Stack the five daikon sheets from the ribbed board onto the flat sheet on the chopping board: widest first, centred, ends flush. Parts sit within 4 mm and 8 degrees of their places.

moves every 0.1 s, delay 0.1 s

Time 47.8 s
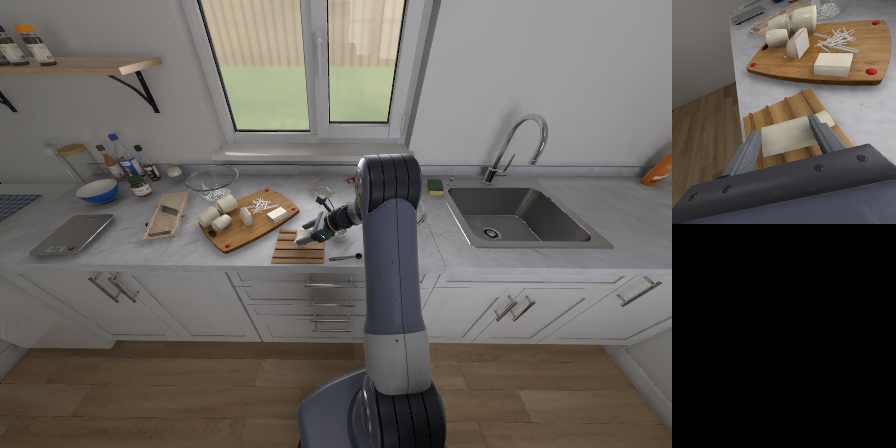C542 R466646402420557521525500597070e520552332

R472498540500520500500
R471498539501520500500
R471499539501520500500
R472499539501520500500
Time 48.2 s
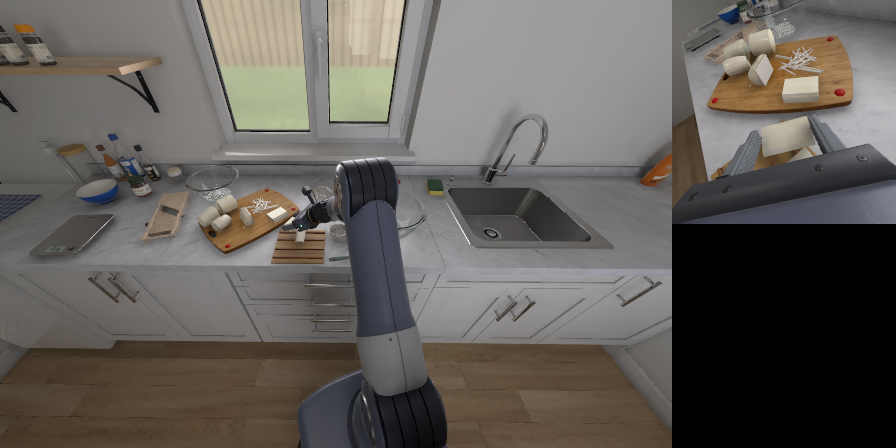C542 R453645419429557542551500586070e511555334

R475498536501519500500
R481498527501514500500
R488499518500510500500
R495499510500506500500
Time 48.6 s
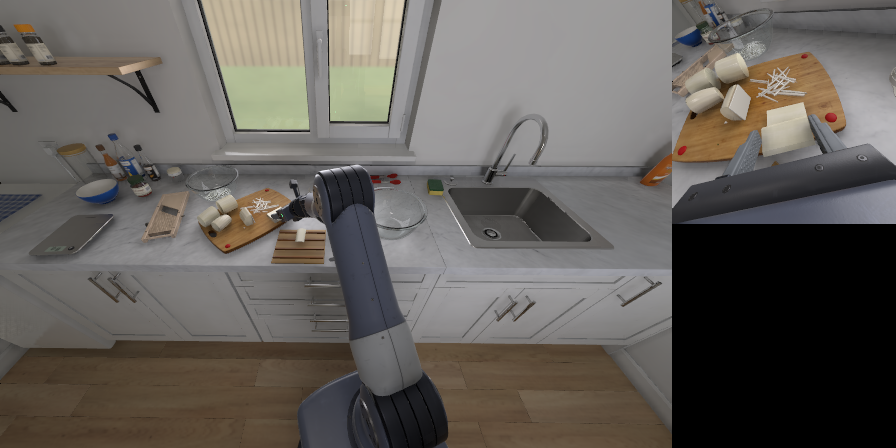C542 R445645431440557556568500573070e504560335

R498499504
R499499501
hold
hold
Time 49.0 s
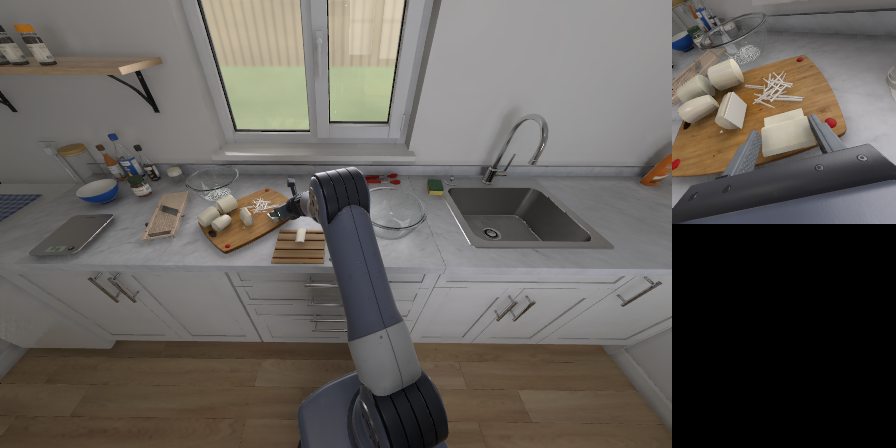C542 R444645433441557558570500572070e503561336

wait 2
R497500504
R492502508
R488505510
R489507509
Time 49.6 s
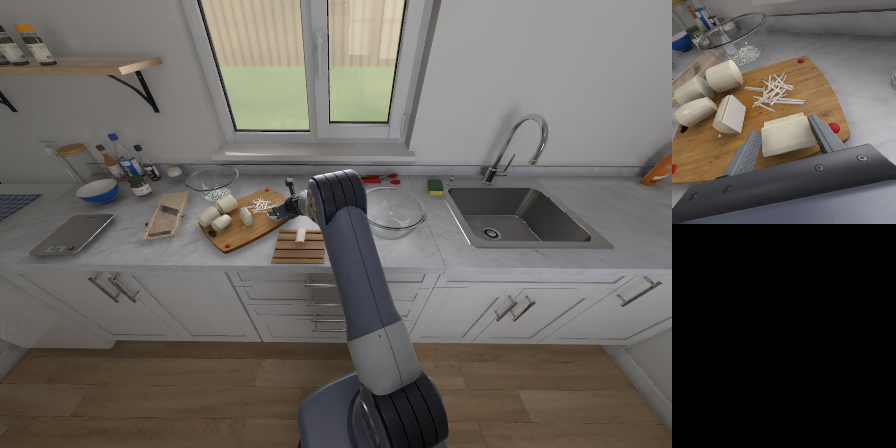C542 R440647436441557557570500572070e501564338

R494507506
R499505502
hold
hold
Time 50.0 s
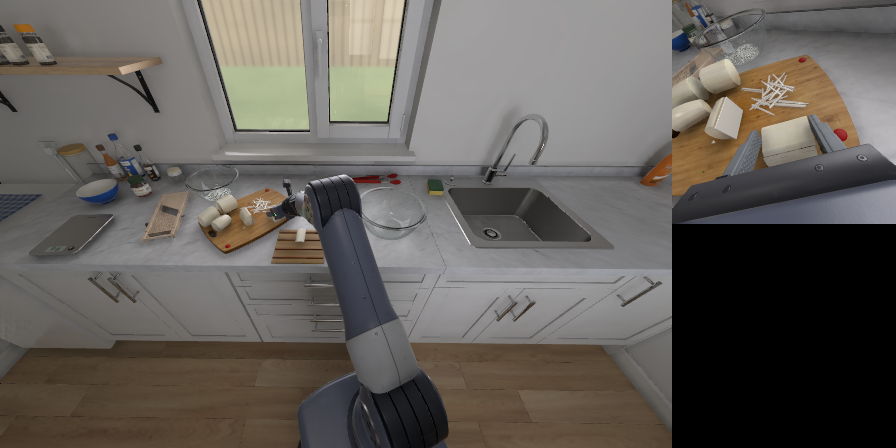C542 R439649437441557558570500572070e500567339

hold
R500499499500500500508
hold
hold
R501499499
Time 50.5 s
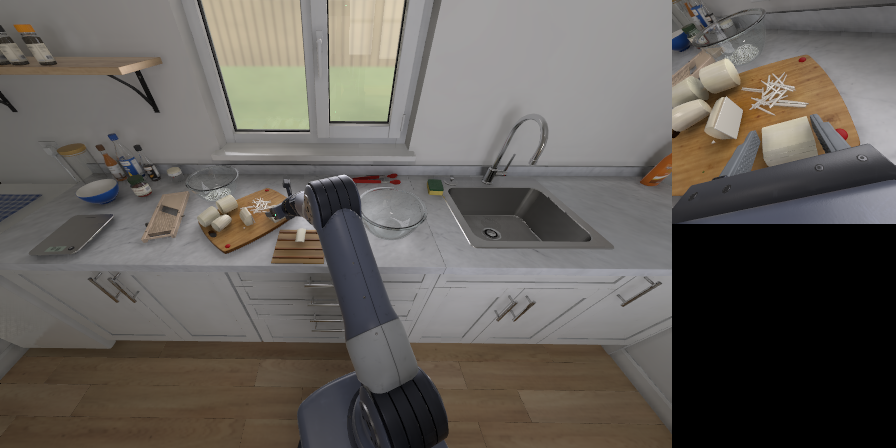C542 R439649437441557558570500572078e500567339

hold
hold
R502491499
R504484496500498500500
R512483488500492500500
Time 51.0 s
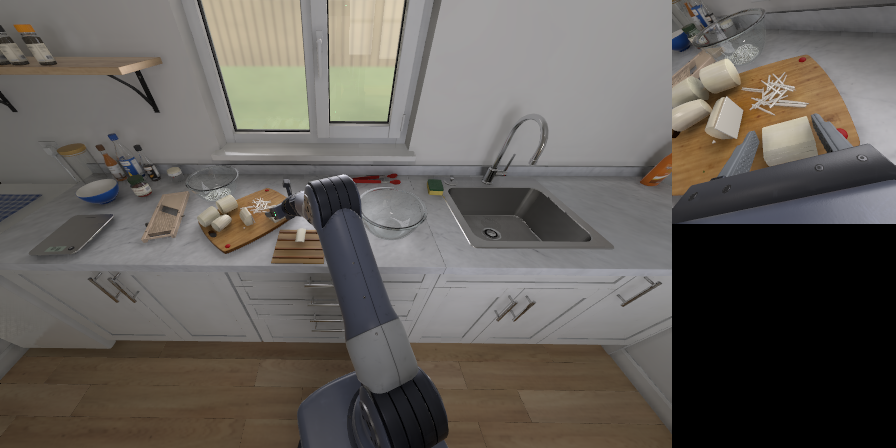C542 R439647437441557557570500572078e501565338

R520488480500486500500
R525495477500482500500
R526502476500481500500
R526505475499481499500
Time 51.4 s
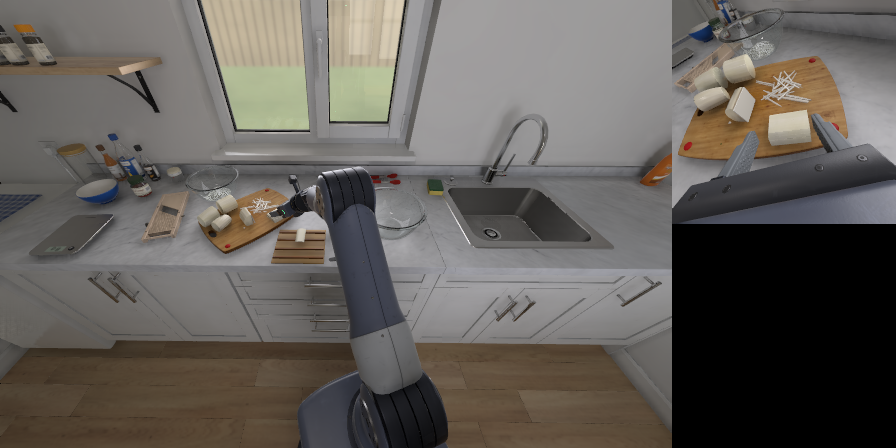C542 R447643429430557544553500585078e509561338

R526505474499481499500
R526505474499481500500
R526506475499481500500
R526505475500481499500
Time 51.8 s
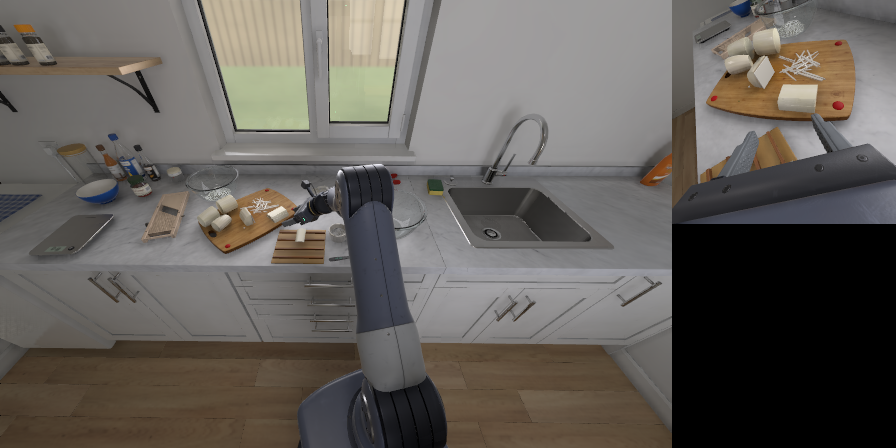C542 R457646420422558525531500595078e515560339

R524504476500482499500
R519503481499486500500
R513502488499490500500
R507501493500494500500
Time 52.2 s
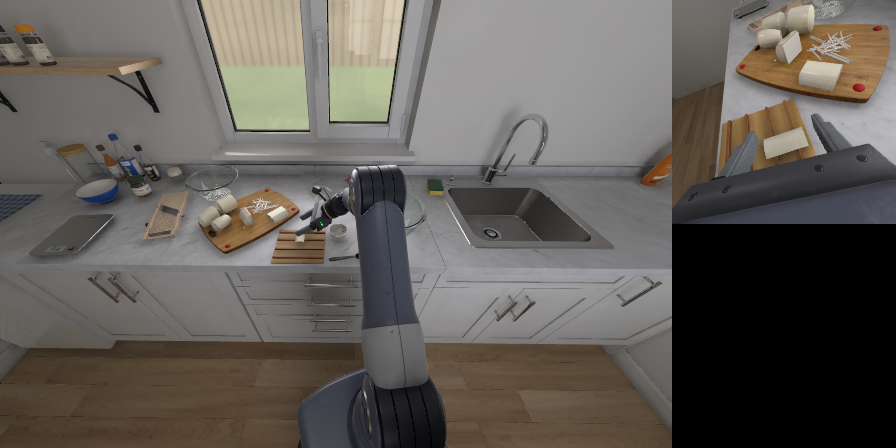C542 R467648411419558505506500600078e521562341

R503500496
R502500497500499500500
hold
hold
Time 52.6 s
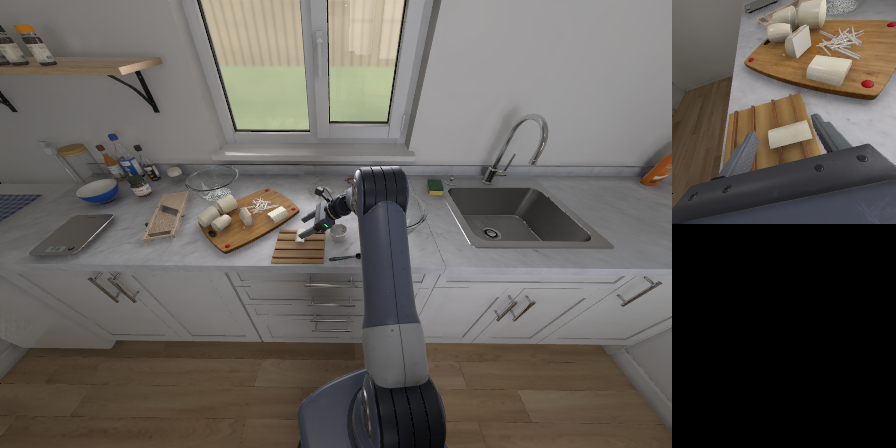C542 R469648409419558500500500600078e522562341

hold
hold
R496506500
R492512500
R492514500
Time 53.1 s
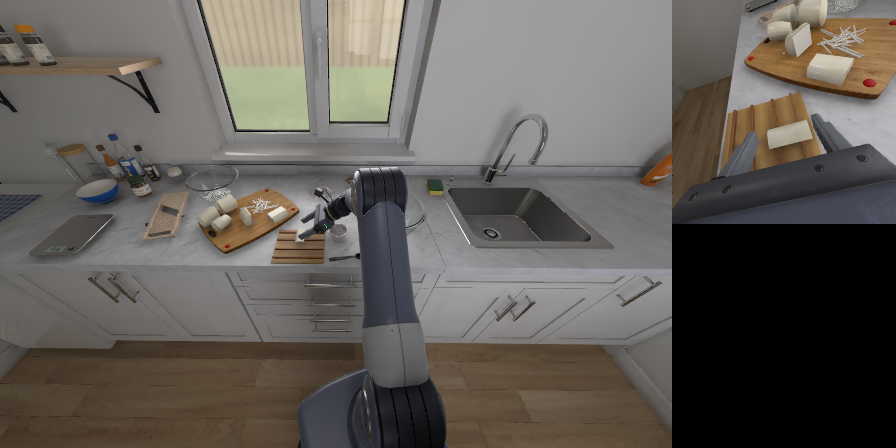C542 R467650409419558500500500600078e522563342

R495512500
R498509499
R499504499
R500501499
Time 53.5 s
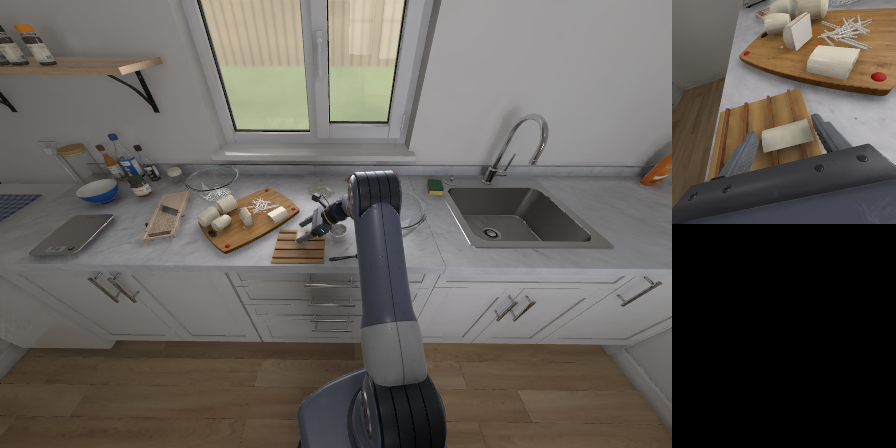C542 R465655409419558500500500600078e520566344

hold
R501500499500500500497
hold
R501499499500500500497
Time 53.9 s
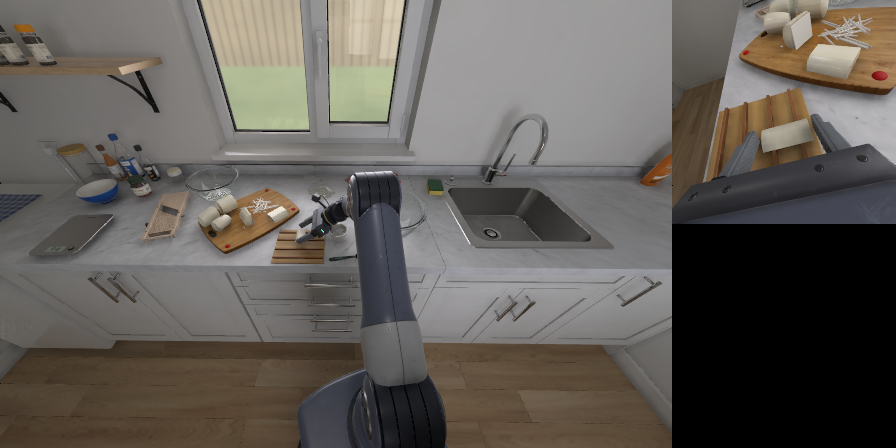C542 R465656409419558500500500600075e520567344

R500499499500500500497
R500499499500500500497
R500499499500500500497
R501499499500500500497
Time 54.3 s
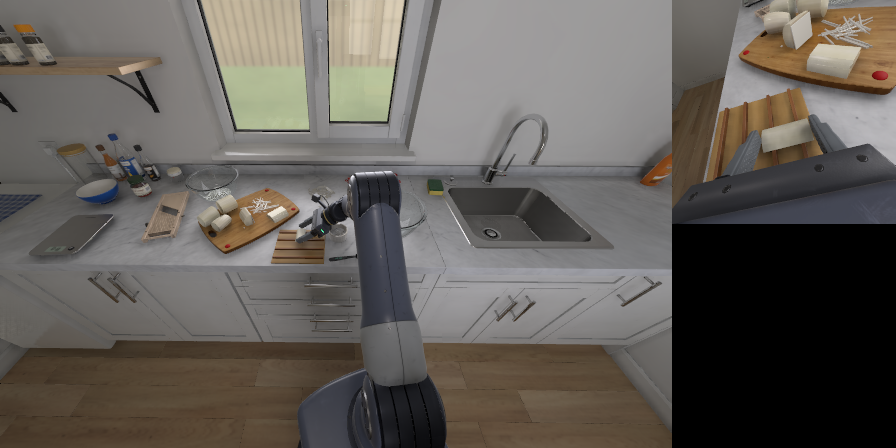C542 R465656409419558500500500600070e520567344

hold
R501499499501500500497
hold
R500499499500500500500
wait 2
R500490499
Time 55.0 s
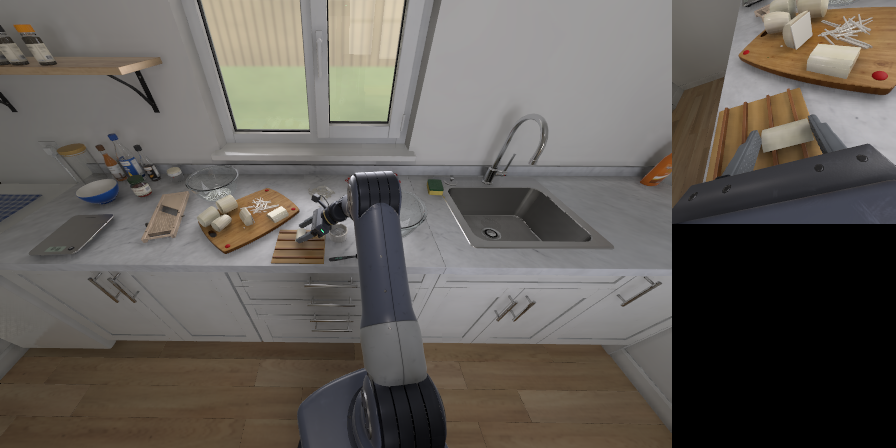C542 R465656409419558500500500600070e520567344

R499482501500502500500
R494476507500507500500
R487476513500513500500
R483483517501517500500
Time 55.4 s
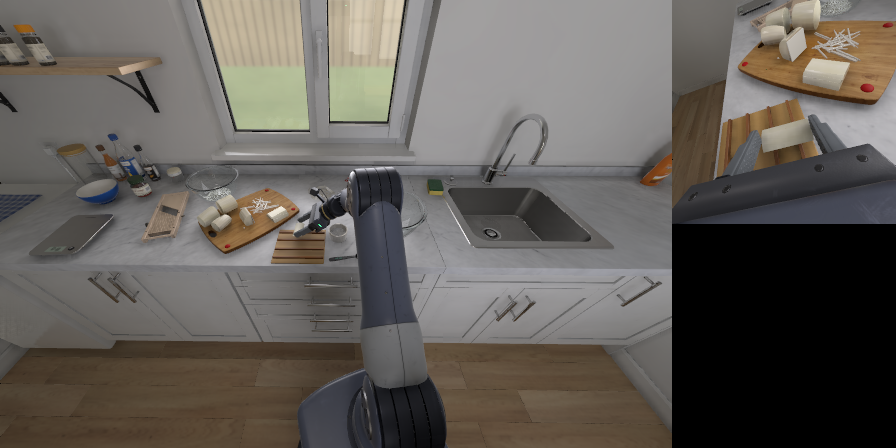C542 R463648411419558506507500600070e520563342

R482491519501519500500
R482496520500519500500
R483498520500519500500
R483498520501520500500
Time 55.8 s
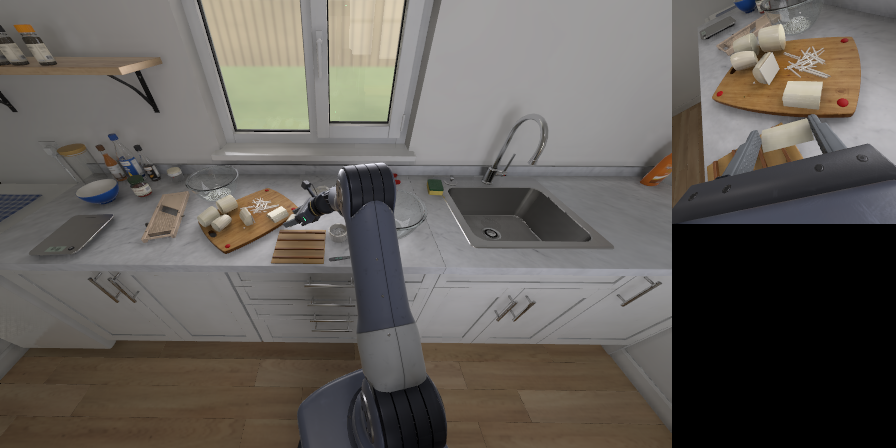C542 R454645421425559530538500593070e513559337

R482498519501520500500
R482497519501519500500
R484497518501518500500
R488498514500514500500
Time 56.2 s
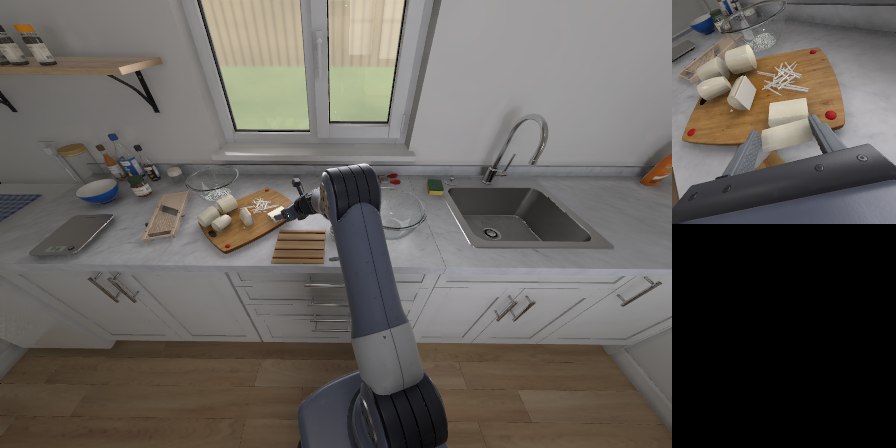C542 R447644429435558549560500580070e508559336

R492499509500510500500
R496499505500506500500
R498498502
R500498501501501500500
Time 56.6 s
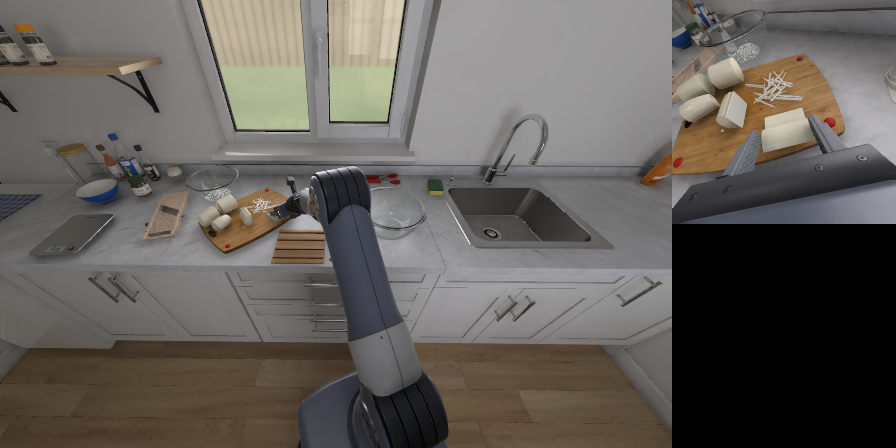C542 R444644433442559557570500572070e503560335

hold
hold
R501499499
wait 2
R496501503
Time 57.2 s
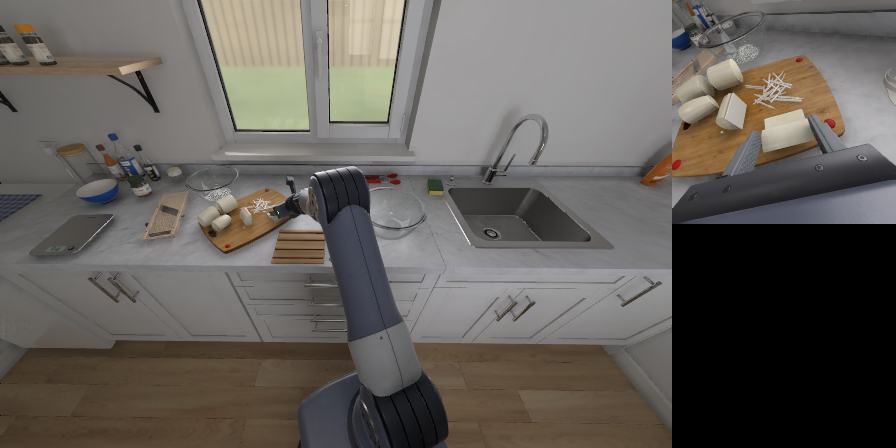C542 R444644433442558557570499571070e503560335

R491503508
R489506510
R490508509500500501500
R493507505
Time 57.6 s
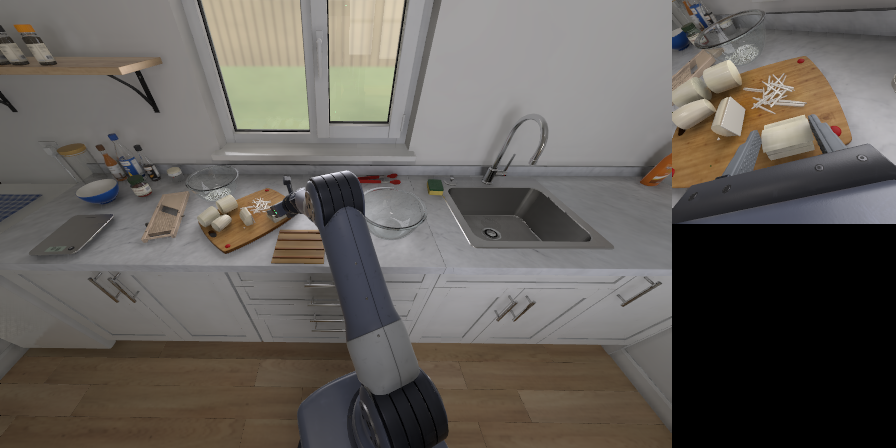C542 R440647437442558557570500571070e500565338

R498504501
R500501499500500500500
hold
hold
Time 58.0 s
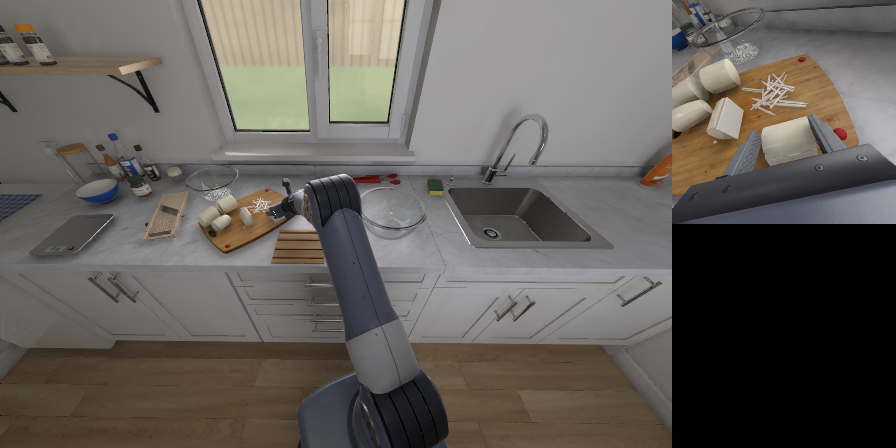C542 R439648437442558557570500571070e500566339

R501499500
hold
R501499499500500500507
R501499499
hold
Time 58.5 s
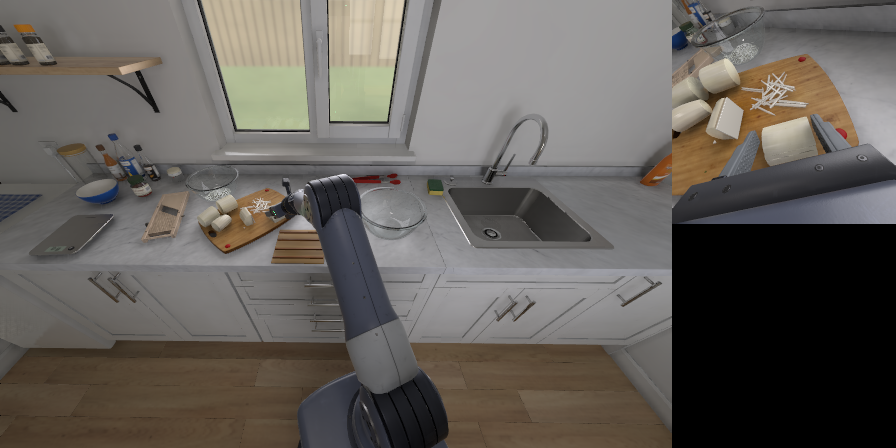C542 R439648437442558557570500571077e500566339

hold
R501498499
R501491499
R503481498500500500533
R509469491
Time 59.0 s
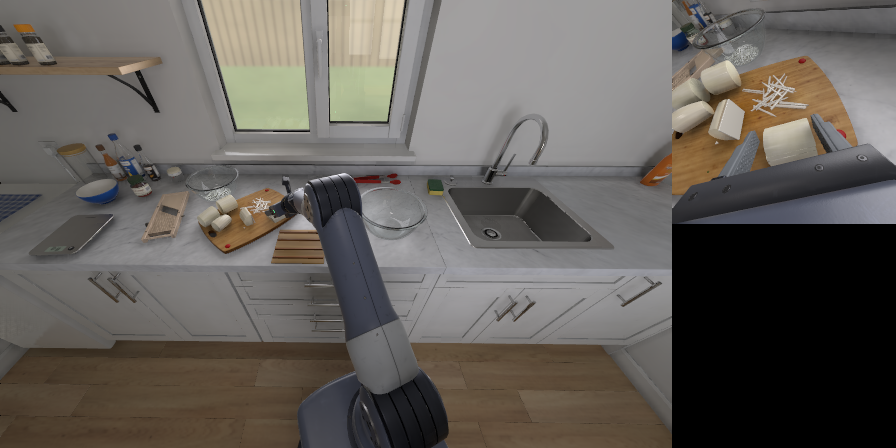C542 R439645437442558557570500571082e500564338

R516460484
R523461477
R526469475
R520480480
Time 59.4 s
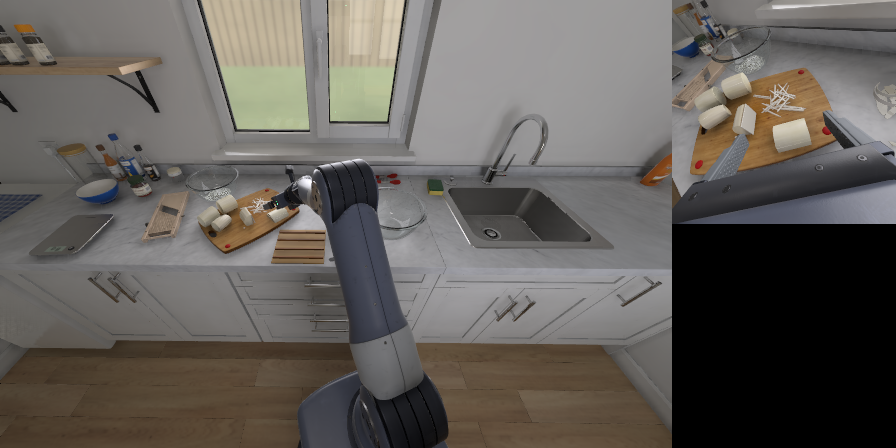C542 R448629429442558557570500571110e507551327

R513487487
R507493493
R504496497
R502499499
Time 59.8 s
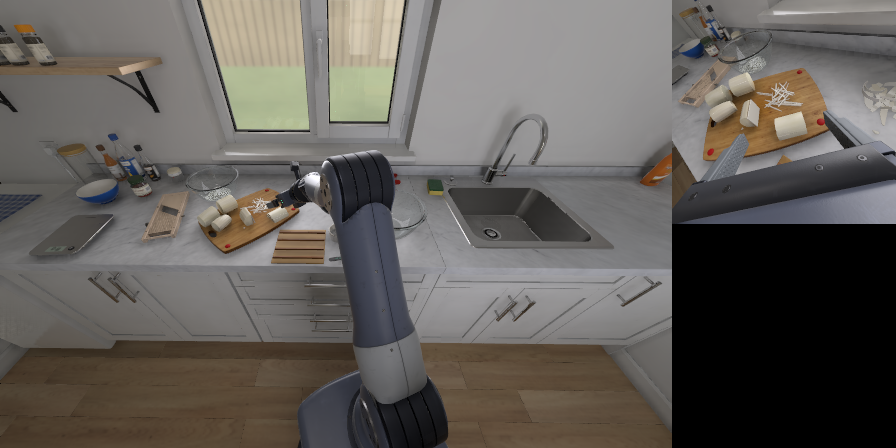C542 R451626425442558557570500571110e509547324

hold
hold
hold
hold
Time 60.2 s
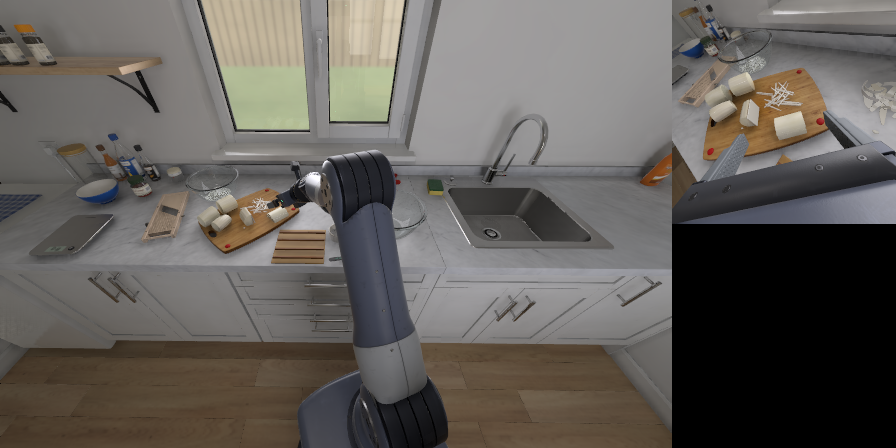C542 R451626425442558557570500571110e509547324

hold
hold
hold
hold
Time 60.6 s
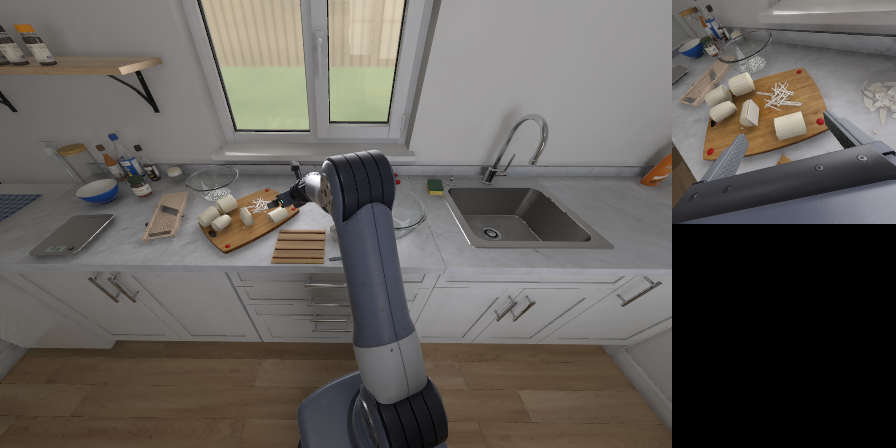C542 R451626425442558557570500571110e509547324

done
